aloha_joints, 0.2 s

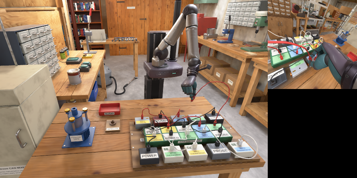R joints -52 32 -31 126 88 -28 -3, 506 69 178, 40 9 -91, 55 -82 16, 3, tips 15 33 124, 16 57 126, 6 44 64, -10 43 57, -21 41 52. Torso joints 773. Base. Camera 1284 -422 670, -88 14 -45, 16 99 -1
[-0.909, 0.555, -0.541, 2.196, 1.530, -0.480, -0.054, 0.03, 0.015, 0.033, 0.124, 0.016, 0.057, 0.126, 0.006, 0.044, 0.064, -0.010, 0.043, 0.057, -0.021, 0.041, 0.052, 0.773, 0.000, 0.000, 0.000]

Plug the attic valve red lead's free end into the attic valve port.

[-0.864, 0.728, -0.454, 2.172, 1.187, -0.535, 0.626, 0.00, 0.016, 0.041, 0.122, 0.017, 0.050, 0.123, 0.006, 0.044, 0.065, -0.010, 0.042, 0.057, -0.021, 0.041, 0.053, 0.774, 0.000, 0.000, 0.000]
